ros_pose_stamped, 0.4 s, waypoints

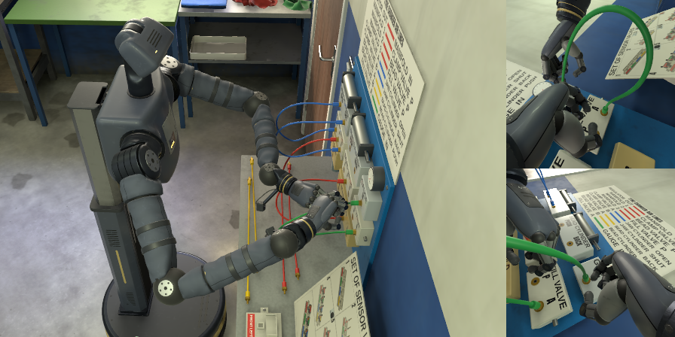R 633 -273 1159, 82 29 -50, 14 74 66, 10, tips 17 29 106, 17 65 108, 7 43 74, -10 40 66, -21 39 60. L 607 -200 1064, 84 -24 -49, -18 72 -67, 11, tips 18 -29 106, 18 -65 108, 6 -44 74, -10 -40 66, -21 -39 59. Base. Camera 408 -1213 2197, -2 73 -68, 100 4 1
right_pose: {position: {x: 0.6326, y: -0.2730, z: 1.1591}, orientation: {x: 0.223, y: 0.836, z: 0.286, w: 0.412}}
right_gripper: {position: 0.0104}
right_thumb: {thumb_x: 0.0171, thumb_y: 0.0286, thumb_z: 0.1064}
right_index: {index_x: 0.0175, index_y: 0.0648, index_z: 0.1080}
right_middle: {middle_x: 0.0066, middle_y: 0.0431, middle_z: 0.0739}
right_ring: {ring_x: -0.0099, ring_y: 0.0404, ring_z: 0.0659}
right_little: {little_x: -0.0210, little_y: 0.0388, little_z: 0.0596}
left_pose: {position: {x: 0.6074, y: -0.2000, z: 1.0639}, orientation: {x: -0.252, y: 0.825, z: -0.276, w: 0.424}}
left_gripper: {position: 0.0107}
left_thumb: {thumb_x: 0.0178, thumb_y: -0.0286, thumb_z: 0.1064}
left_index: {index_x: 0.0177, index_y: -0.0649, index_z: 0.1079}
left_middle: {middle_x: 0.0060, middle_y: -0.0437, middle_z: 0.0741}
left_ring: {ring_x: -0.0096, ring_y: -0.0402, ring_z: 0.0658}
left_little: {little_x: -0.0214, little_y: -0.0393, little_z: 0.0594}
base: {forward: 0.0000, left: 0.0000, turn_left: 0.000}

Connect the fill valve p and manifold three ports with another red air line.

right_pose: {position: {x: 0.6153, y: -0.3059, z: 1.1171}, orientation: {x: 0.308, y: 0.839, z: 0.202, w: 0.400}}
right_gripper: {position: 0.0102}
right_thumb: {thumb_x: 0.0172, thumb_y: 0.0288, thumb_z: 0.1063}
right_index: {index_x: 0.0174, index_y: 0.0645, index_z: 0.1080}
right_middle: {middle_x: 0.0066, middle_y: 0.0432, middle_z: 0.0741}
right_ring: {ring_x: -0.0100, ring_y: 0.0404, ring_z: 0.0661}
right_little: {little_x: -0.0207, little_y: 0.0389, little_z: 0.0596}
left_pose: {position: {x: 0.5456, y: -0.1210, z: 1.0619}, orientation: {x: -0.335, y: 0.827, z: -0.188, w: 0.410}}
left_gripper: {position: 0.0104}
left_thumb: {thumb_x: 0.0180, thumb_y: -0.0287, thumb_z: 0.1064}
left_index: {index_x: 0.0180, index_y: -0.0652, index_z: 0.1073}
left_middle: {middle_x: 0.0057, middle_y: -0.0440, middle_z: 0.0744}
left_ring: {ring_x: -0.0096, ring_y: -0.0401, ring_z: 0.0658}
left_little: {little_x: -0.0209, little_y: -0.0395, little_z: 0.0595}
base: {forward: 0.0001, left: 0.0000, turn_left: 0.000}
